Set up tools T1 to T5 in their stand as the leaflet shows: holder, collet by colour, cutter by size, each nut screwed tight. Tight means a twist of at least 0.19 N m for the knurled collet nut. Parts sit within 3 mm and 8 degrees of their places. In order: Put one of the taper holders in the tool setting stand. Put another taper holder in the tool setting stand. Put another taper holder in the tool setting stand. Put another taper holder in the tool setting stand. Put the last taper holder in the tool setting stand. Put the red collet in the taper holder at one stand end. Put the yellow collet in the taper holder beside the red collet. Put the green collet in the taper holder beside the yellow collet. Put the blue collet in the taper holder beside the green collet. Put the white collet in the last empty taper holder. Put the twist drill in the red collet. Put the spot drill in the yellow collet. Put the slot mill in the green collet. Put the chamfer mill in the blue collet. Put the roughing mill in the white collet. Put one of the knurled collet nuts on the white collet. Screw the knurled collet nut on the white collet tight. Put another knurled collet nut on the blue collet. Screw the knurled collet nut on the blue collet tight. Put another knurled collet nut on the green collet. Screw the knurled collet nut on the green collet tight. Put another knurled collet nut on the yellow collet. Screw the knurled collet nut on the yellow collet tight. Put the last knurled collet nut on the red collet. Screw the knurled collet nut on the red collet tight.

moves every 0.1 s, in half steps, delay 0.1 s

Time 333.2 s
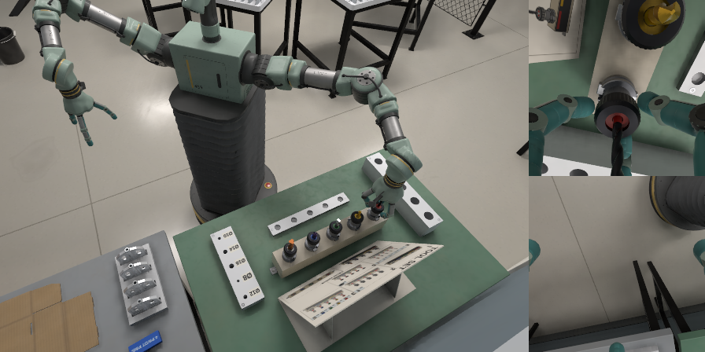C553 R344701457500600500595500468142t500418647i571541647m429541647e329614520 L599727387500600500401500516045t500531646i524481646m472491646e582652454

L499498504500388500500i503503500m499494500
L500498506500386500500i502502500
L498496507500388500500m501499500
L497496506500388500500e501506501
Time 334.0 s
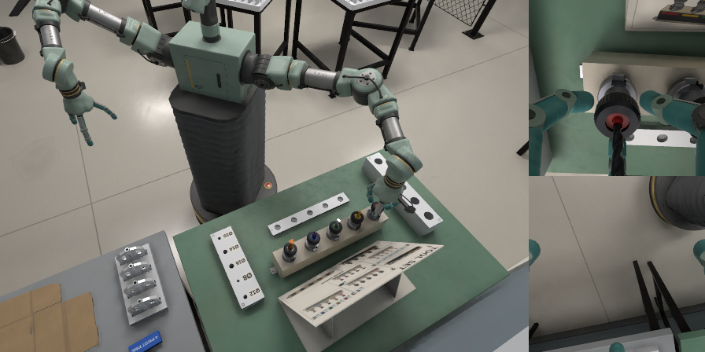C553 R344701457500600500595500468142t500418647i571541647m429541647e329614520 L599727387500600500464500407048t500532646i527484646m472484647e583654455

L499496504499462499500
hold
hold
L499496504500500500500
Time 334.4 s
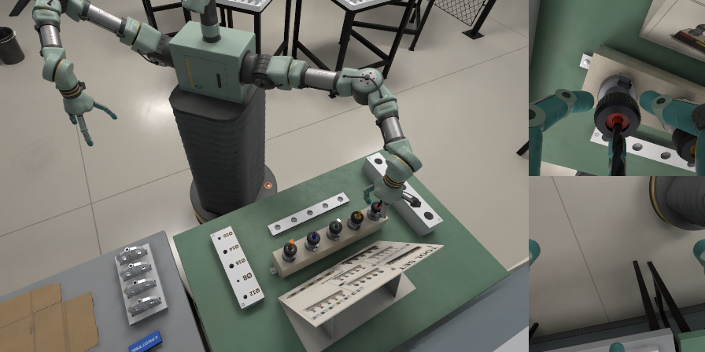C553 R344701457500600500595500468142t500418647i571541647m429541647e329614520 L599727387500600500480500402048t500532646i527484646m472484647e583654455

hold
hold
L497496503t500497500i498502500m504502500
L497496503500504500500t500496500i497502500
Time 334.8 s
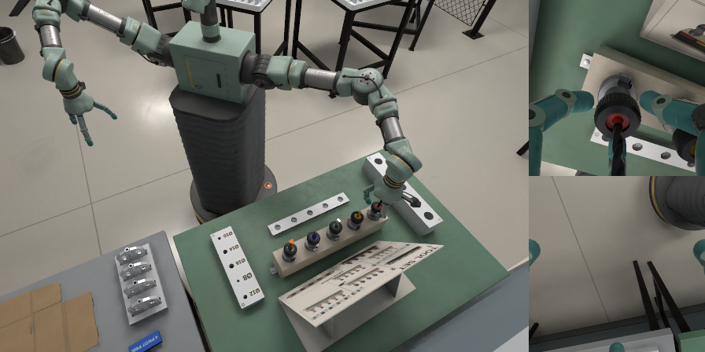C553 R344701457500600500595500468142t500418647i571541647m429541647e329614520 L599727387500600500480500402047t500531646i527484646m472485647e583654455

L497496503500524500500t500496500m504502500
L500496503500548500500t500496500i497502500m504502500
L499496504500566500500t500496500i497502500m504502500
L499496504500574500500t500499500i497502500m501500500
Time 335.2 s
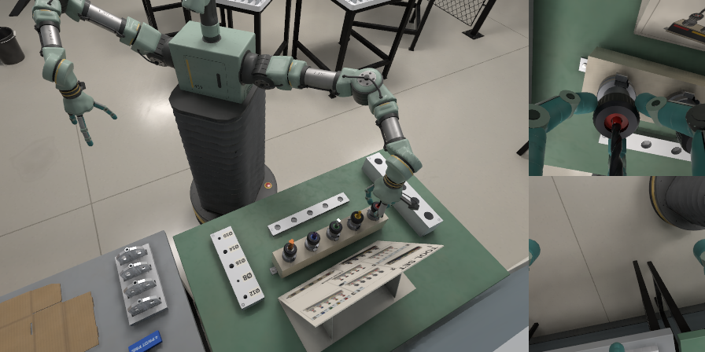C553 R344701457500600500595500468142t500418647i571541647m429541647e329614520 L599727387500600500458500409039t500527646i524486646m476487647e582653454

L499496504500570500500t500497499i497502499m506502498
L499496504500558500500t500492497i490506496m513506495e499502499
L499496504500536500500t500489496i487508494m516508493
Lt500489496i487509494m516507493
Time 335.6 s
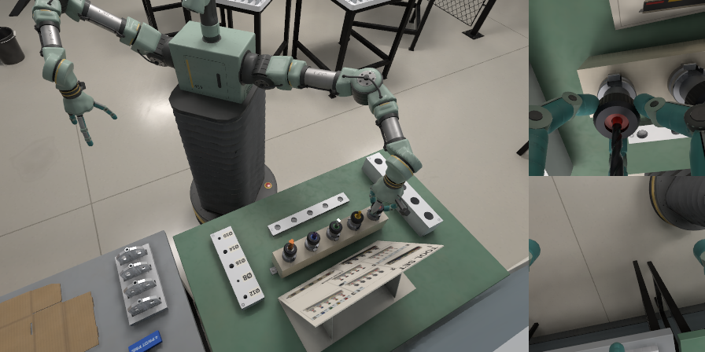C553 R344701457500600500595500468142t500418647i571541647m429541647e329614520 L599727387500600500429500430035t500526646i521485646m477489646e582653454

Lt500487495i487511493m518507492
Lt500486494i485513492m521507490
Lt500485494m522508490
L499494504499504499500i485514492m522507490
L499494504499518499500i485514491
L499494504500534500500
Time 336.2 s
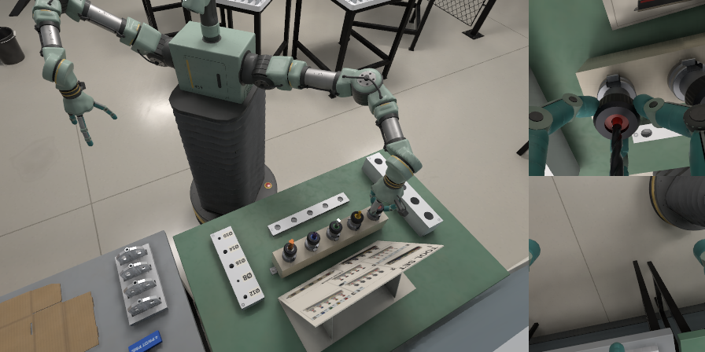C553 R344701457500600500595500468142t500418647i571541647m429541647e329614520 L599727387500600500427500432034t500525646i520485646m477490646e583653455

L499494504500542500500
L499494504500540500500i487517492m524504490
L499494504500528500500
Li489521491m524501490
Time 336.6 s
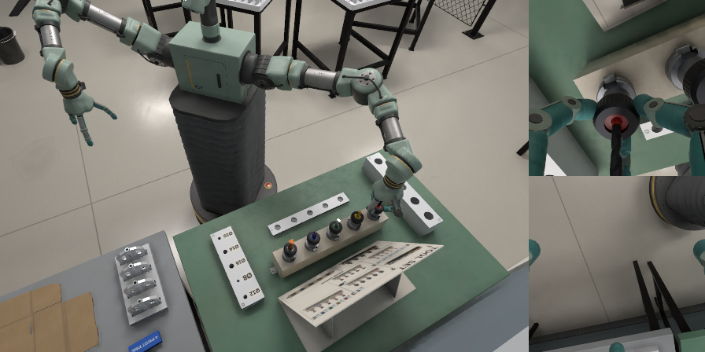C553 R344701457500600500595500468142t500418647i571541647m429541647e329614520 L599727387500600500414500449034t500525646i519482646m476493646e582653455

Li489522491m524499491
Li489523491m524498491
Li490524491m525497491
L500494503499504499500
L500494503499518499500i491526490m526496491
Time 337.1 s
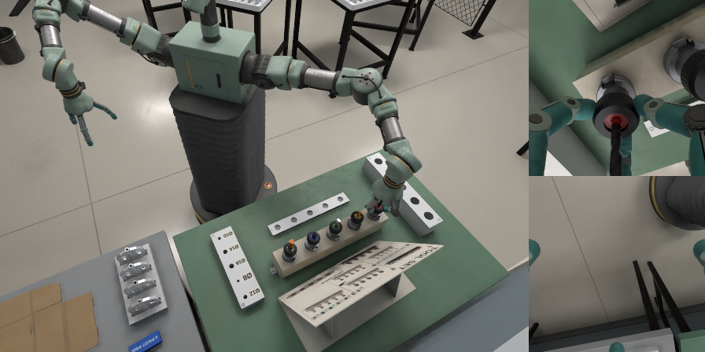C553 R344701457500600500595500468142t500418647i571541647m429541647e329614520 L599727387500600501413500451034t500525646i519482646m477493646e582653454

L500494503499534499500
L501494501500542500500m526494491
L500494500500542500500
L499496499499530501500
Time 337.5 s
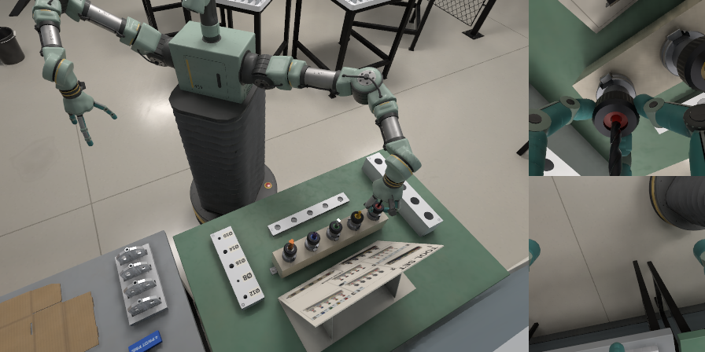C553 R344701457500600500595500468142t500418647i571541647m429541647e329614520 L599727388500600500406500467034t500526646i522486646m480487646e582653454

L499496501t499484493i487518490m522503490
hold
Li484510492m524505489
Lt499487494i483503494
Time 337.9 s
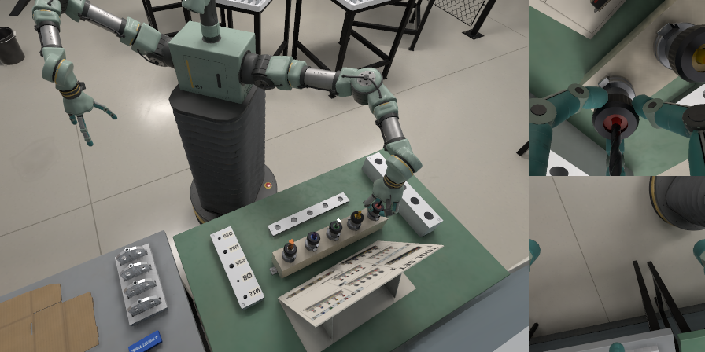C553 R344701457500600500595500468142t500418647i571541647m429541647e329614520 L598727387500600500403500475034t500524646i525498644m478485646e582653454

Lt500490496i488503496m517506493
Lt500497499i496501499m506502498
L501490504499500499500t500501500i501501500m500499500
L501470504500500500500t500502500i502500500m499499500
L500442506500502500500t500503500i503499500m498498500
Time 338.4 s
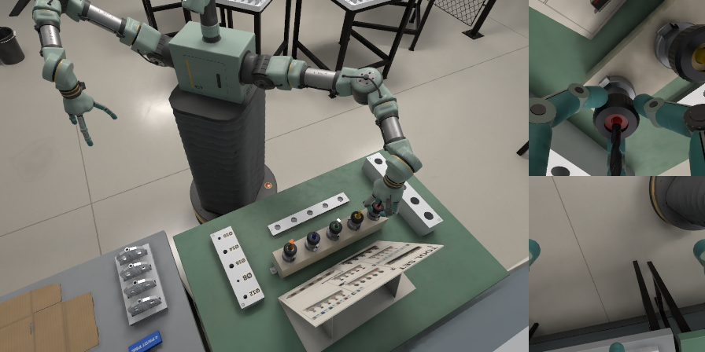C553 R344701457500600500595500468142t500418647i571541647m429541647e329614520 L599726387500600500403500476038t500527646i527497645m476485647e582652455

L494408511t500503500i504498500m497498500e494458511
L488390520t500512500i509489501m490495500
L480386536t500512500i508487502m490495500
L472390552t500509500i505488501
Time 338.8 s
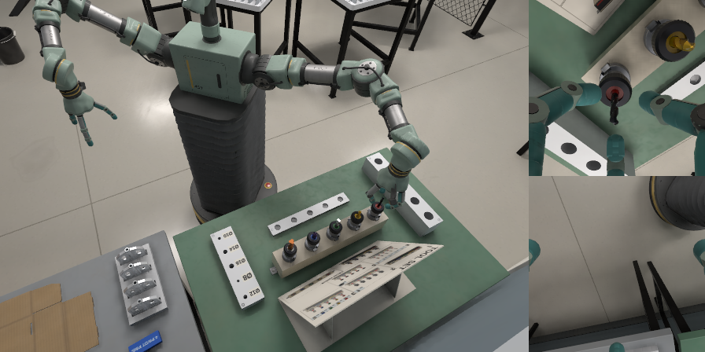C553 R344701457500600500595500468142t500418647i571541647m429541647e329614520 L598709389500600500403500477057t500537646i533488646m469481647e582643459

L467402569t500504500i502492501
L464416577m498500500
L467438572
L472460558
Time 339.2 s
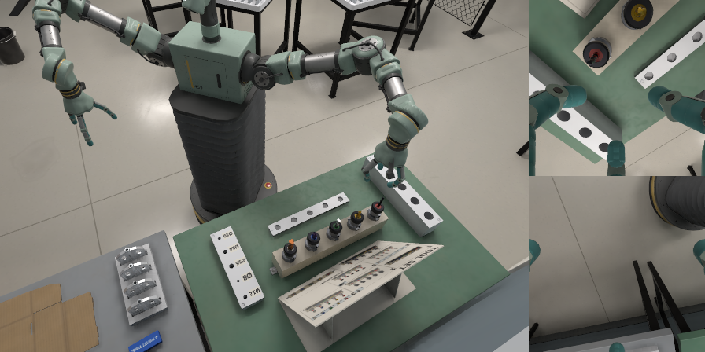C553 R344701457500600500595500468142t500418647i571541647m429541647e329614520 L592694401500600499403500477065t500541646i535481647m465479647e583633472

L483480537i500499500
hold
L497496506
hold
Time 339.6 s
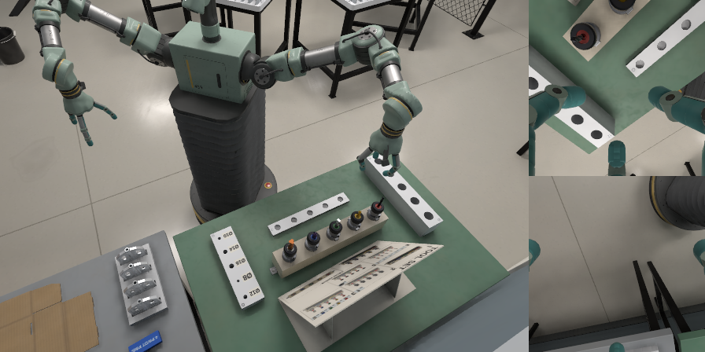C553 R344701457500600500595500468142t500418647i571541647m429541647e329614520 L590692405500600500403500477065t500541646i535480647m465480647e583631476

hold
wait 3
L499498501
hold
hold
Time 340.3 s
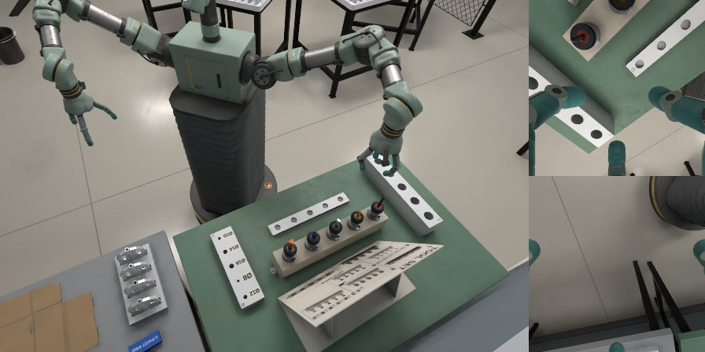C553 R344701457500600500595500468142t500418647i571541647m429541647e329614520 L590692405500600500403500477065t500541646i535480647m465480647e583631476

hold
hold
hold
hold
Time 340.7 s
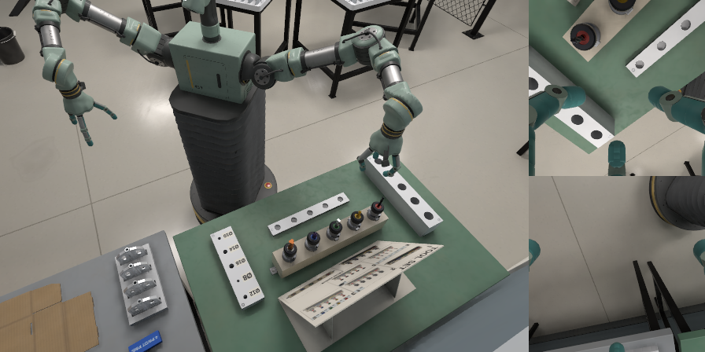C553 R344701457500600500595500468142t500418647i571541647m429541647e329614520 L590692405500600500403500477065t500541646i535480647m465480647e583631476

hold
hold
hold
hold
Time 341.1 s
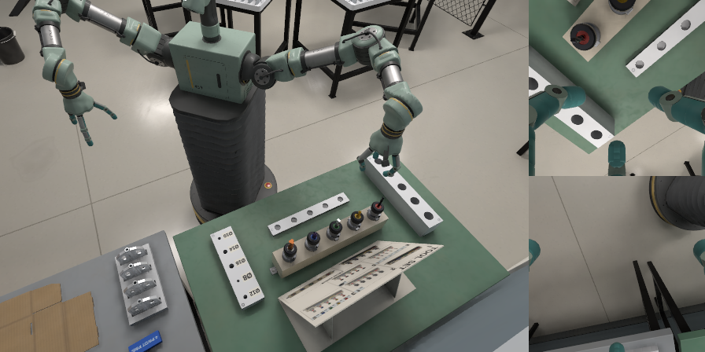C553 R344701457500600500595500468142t500418647i571541647m429541647e329614520 L590692405500600500403500477065t500541646i535480647m465480647e583631476

done
